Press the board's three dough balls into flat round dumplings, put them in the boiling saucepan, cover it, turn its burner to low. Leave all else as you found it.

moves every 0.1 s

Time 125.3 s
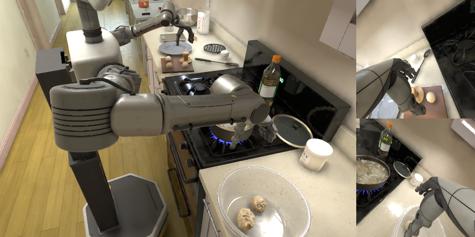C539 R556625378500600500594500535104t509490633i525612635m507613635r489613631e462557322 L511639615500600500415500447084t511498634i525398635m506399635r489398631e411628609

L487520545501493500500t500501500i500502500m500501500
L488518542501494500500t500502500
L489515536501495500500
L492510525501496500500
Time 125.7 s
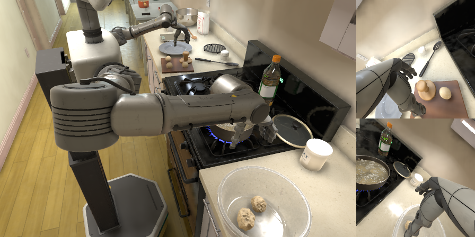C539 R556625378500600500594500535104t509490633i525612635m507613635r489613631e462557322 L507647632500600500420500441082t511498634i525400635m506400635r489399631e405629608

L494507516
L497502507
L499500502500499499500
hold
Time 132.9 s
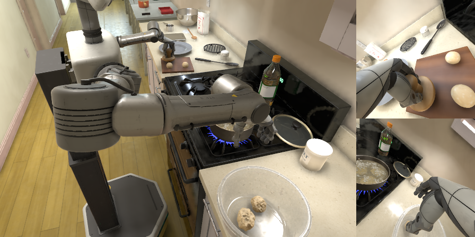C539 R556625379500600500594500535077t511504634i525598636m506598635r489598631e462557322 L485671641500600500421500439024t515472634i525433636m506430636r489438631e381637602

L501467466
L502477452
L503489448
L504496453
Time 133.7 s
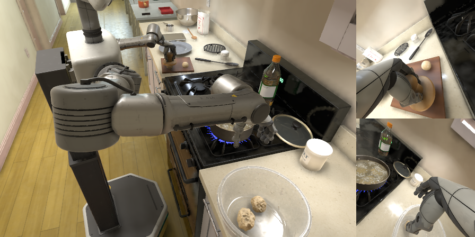C539 R556625378500600500594500535077t511504634i525598636m506598635r489598631e462557322 L487669616500600500421500439024t515472634i525433636m506430636r489438631e380640600

L499520500
L499521500
L498522499
L498522500
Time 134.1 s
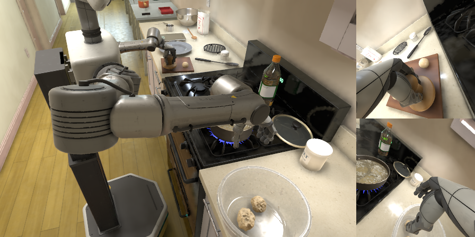C539 R556625377500600500594500535077t511504634i525598636m506598635r489598631e462557322 L487674616501600501421501439024t515472634i525434635m506431635r489438631e380643599

L498520501t501488497
Lt501488497
Lt501488497
Lt501488498
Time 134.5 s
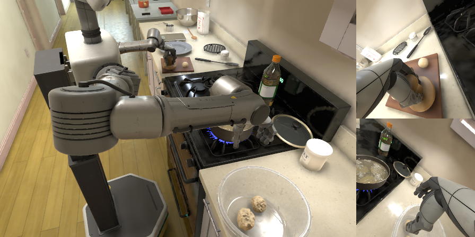C539 R556625377500600500594500535077t511504634i525598636m506598635r489598631e463557322 L488675616501600501420501439024t515473634i525434635m506431635r489438631e380644598

L497517501t501487498
L497515501t501487498
L499508501t501487498
L501498502t501487497
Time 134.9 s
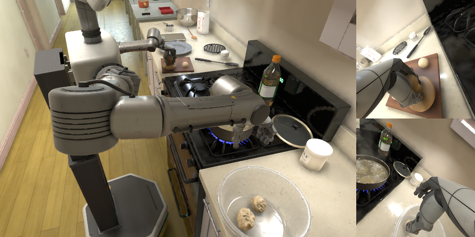C539 R556625377500600500594500535077t511504634i525598636m506598635r489598631e463557322 L488674616500600501420501439024t515473634i525434635m506431635r489438631e380644599

L508483502t501488497
L517469502t501488498
L533467503
L544478503
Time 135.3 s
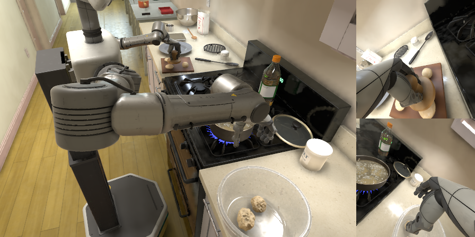C539 R556625378500600500594500535077t511504634i525598636m506598635r489598631e462557322 L498665617500600500421500439024t515472634i525433636m506430636r489438631e389640603

L549488503
L546495503
L531506503
L516517501
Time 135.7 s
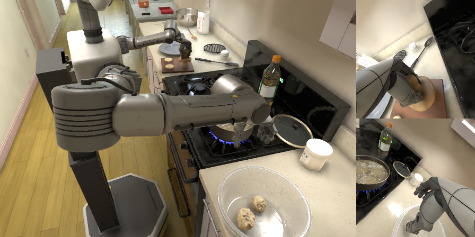C539 R556625378500600500594500535077t511504634i525598636m506598635r489598631e462557322 L514665619499600500421499439024t515472634i525433636m506430636r489438631e408640604

L504522500
L499521500
L498520500
L498521500
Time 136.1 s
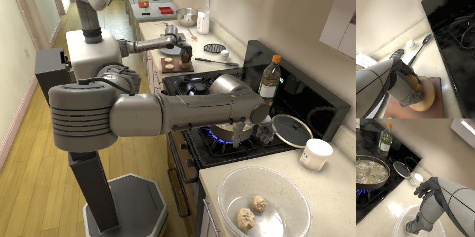C539 R556625378500600500594500535077t511504634i525598636m506598635r489598631e462557322 L515672619500600500421500439024t515472634i525433636m506430636r489438631e408645601

L499522500
L498523500
L498520501t501488497
L498518501
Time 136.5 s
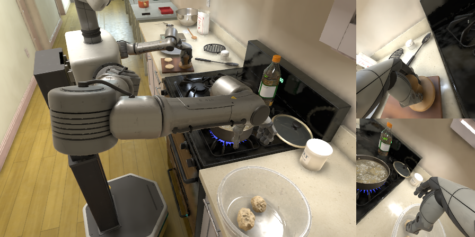C539 R556625377500600500594500535077t511504634i525598636m506598635r489598631e462557322 L515675619501600501421501439024t515473634i525434635m506431635r489438631e408647600

hold
hold
hold
L497515500
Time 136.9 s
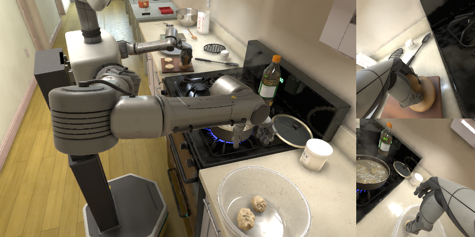C539 R556625377500600500594500535077t511504634i525598636m506598635r489598631e463557322 L515675619501600501421501439024t515473634i525434635m506431635r489438631e408647600

L497508500
L497499501
L498491501
L498485501t501488498i499505498
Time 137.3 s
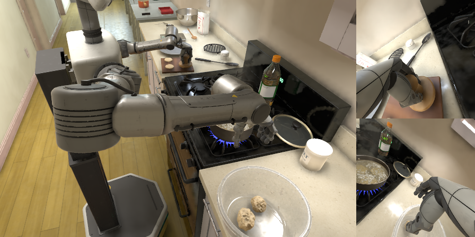C539 R556625378500600500594500535077t511504634i525598636m506598635r489598631e462557322 L515673619500600500421500439024t515472634i525434636m506430636r489438631e409646601

L497486500
hold
hold
hold
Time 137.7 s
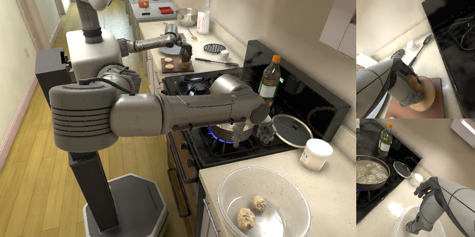C539 R556625378500600500594500535077t511504634i525598636m506598635r489598631e462557322 L514670619500600500421500439024t515472634i525433635m506430636r489438631e408644602

Lt501489497i499506498
Lt501489497
Lt501489497
Lt501489498
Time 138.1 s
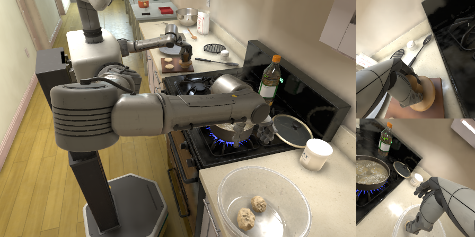C539 R556625378500600500594500535077t511504634i525598636m506598635r489598631e462557322 L515670619500600500421500439024t515472634i525433635m506430636r489438631e408644602

Lt501489498
R498500499 Lt501489498
Lt501489498
Lt501489497m500506497
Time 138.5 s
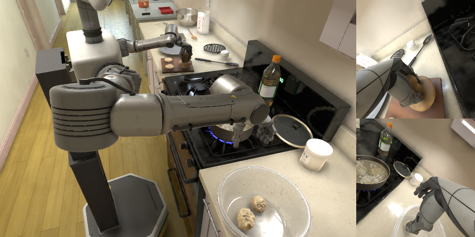C539 R556625378500600500594500535077t511504634i525598636m506598635r489598631e462557322 L514670619500600500421500439024t515472634i525433635m506430636r489438631e408644602

Lt501489497
Lt501489498
L499497504t501488498m500506498
L499495511t501488498
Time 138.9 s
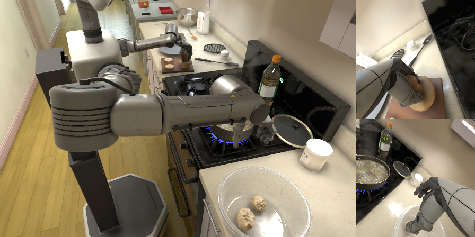C539 R556625378500600500594500535077t511504634i525598636m506598635r489598631e462557322 L515670620500600500421500439024t515472634i525433635m506430636r489438631e408644602

L498494524t501488498
L497496539t501489498
L497498549t501489498
L497501550t501489497
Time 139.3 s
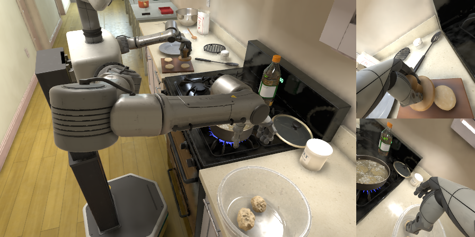C539 R556625378500600500594500535077t511504634i525598636m506598635r489598631e462557322 L514669636500600499420499439024t515472634i525433635m506430636r489438631e409640604

L497508540t501489497
L498517524t501489497
L498520510t501489498i499505499
L499516502t501489498
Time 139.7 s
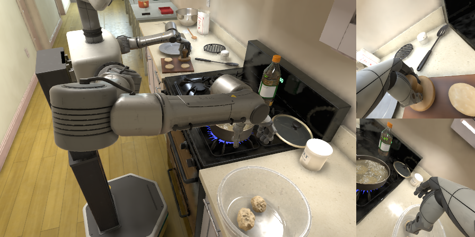C539 R556625378500600500594500535077t511504634i525598636m506598635r489598631e462557322 L513676645500600499421499439024t515472634i525433635m506430636r489438631e410640604

L499509499t501489498
Lt501489497
Lt501489497
L499500500t501489497
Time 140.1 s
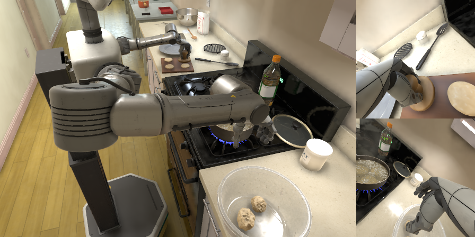C539 R556625378500600500594500535077t511504634i525598636m506598635r489598631e462557322 L513677645500600500421500439024t515472634i525433635m506430636r489438631e410641603

Lt501489497
L499500500t500494499i500503499m500503499
Lt500499500i500499500m500500501
Lt500501500m500499500r500499500
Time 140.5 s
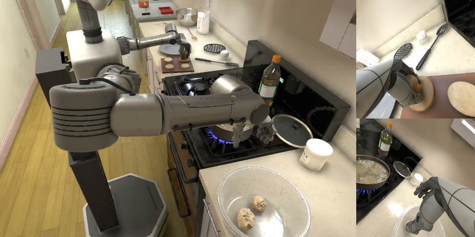C539 R556625378500600500594500535077t511504634i525598636m506598635r489598631e462557322 L513677645500600500421500439026t515473634i525433635m506430636r489437631e410641603

Li500499500m500499500
Lt500501500i500499500m500498500r500498500
Lt500501500i500498500m500498500r500498500
Lt499505500i500494500m500494500r500494500
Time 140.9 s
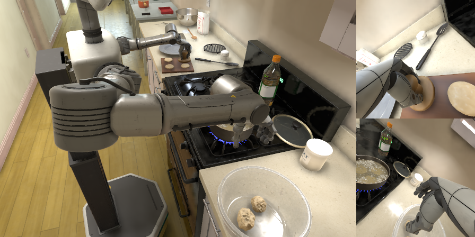C539 R556625378500600500594500535077t511504634i525598636m506598635r489598631e462557322 L513677645500600500421500439028t514475634i525431635m506428635r489435631e410641603

Lt499507500i500486500m500489500r500490500
Lt499509500i499481500m500485500r500488500
Lt498510500i499479499m500482499r500484500
Lt498510500i499480498m500482498r500487500
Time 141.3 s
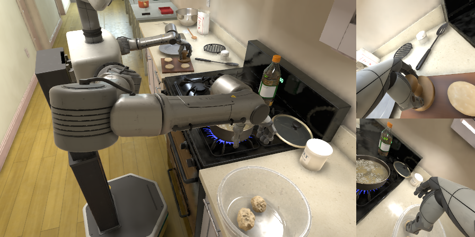C539 R556625378500600500594500535077t511504634i525598636m506598635r489598631e462557322 L513677645500600500421500439059t513485634i524410635m506411635r489419631e410641603

Lt499509500i500488499m500483498r500486500
Lt499507500i500499501m500494500r500490500
Li501505501m500503501
L499494500t500501500m500507502
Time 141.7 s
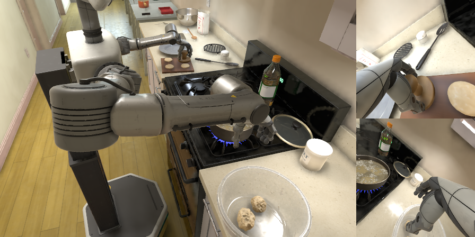C539 R556625378500600500594500535077t511504634i525598636m506598635r489598631e462557322 L513677645500600500421500439072t511493634i525406635m506403634r489407631e410641603

L499486500t500498500m500506501
L499473500
L499459499e502479509
L499454496
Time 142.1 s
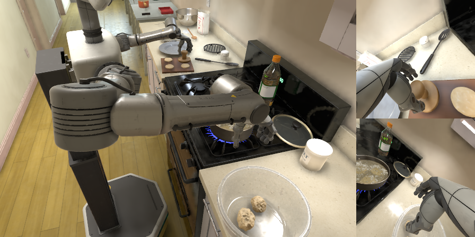C539 R556625378500600500594500535077t511504634i525598636m506598635r489598631e462557322 L513665645500600500421500439068t512491634i525407635m506407635r489407631e410637605

L499460490
L500477477
L500493461500500500500
L500509451
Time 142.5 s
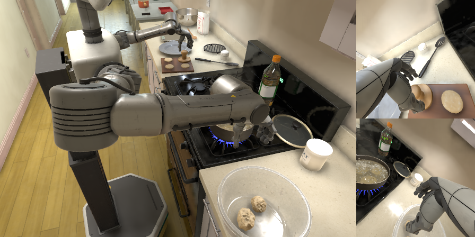C539 R556625378500600500594500535077t511504634i525598636m506598635r489598631e462557322 L514658634500600501421501439068t512491634i525407635m506407635r489407631e409633607

L500519450
L500522459
L500520472
L500513485
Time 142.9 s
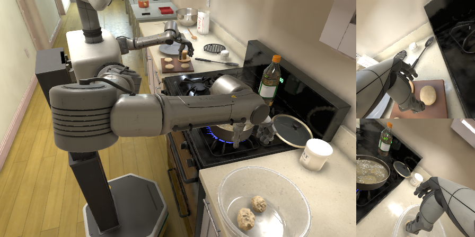C539 R556625378500600500594500535077t511504634i525598636m506598635r489598631e462557322 L514666619500600501421501439068t512491634i525407635m506407635r489407631e408641603

L499506494
hold
L499499500
hold
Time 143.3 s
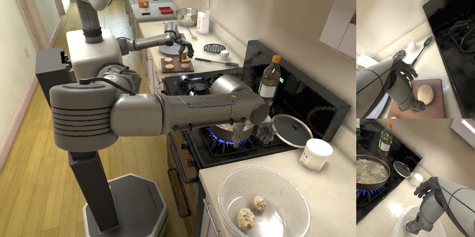C539 R556625378500600500594500535077t511504634i525598636m506598635r489598631e462557322 L514667618500600500421500439068t512491634i525407635m506407635r489407631e408642603

hold
hold
L500506499t500501500m500499500r500499500
L500515499
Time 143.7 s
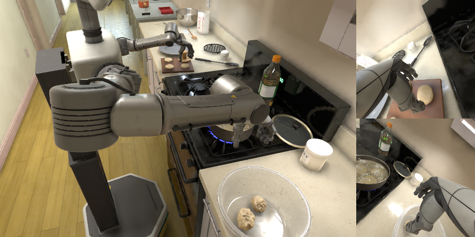C539 R556625378500600500594500535077t511504634i525598636m506598635r489598631e462557322 L515668618500600500421500439068t512491634i525407635m506407635r489407631e408642603

L500525499
L500530500
L500526500
L499517500
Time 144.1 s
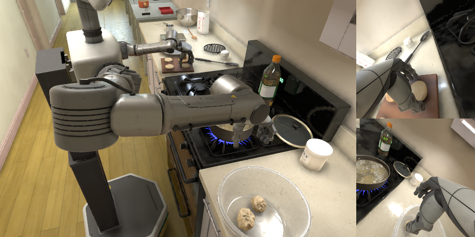C539 R556625378500600500594500535077t511504634i525598636m506598635r489598631e462557322 L515679618500600500421500439069t512492634i525407635m506406635r489406631e408648600

L499508499
hold
hold
hold
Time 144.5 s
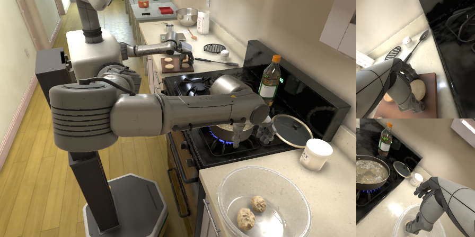C539 R556625378500600500594500535077t511504634i525598636m506598635r489598631e462557322 L515681618500600500421500439069t512492634i525407635m506406635r489406631e407649599

Lt500499500i500503500m500502500r500502500
Lt501496500i500506500m500505500r500505500
Lt501492500i500509500m500509500r500508500
Lt502490500i500506500m500511500r500510500
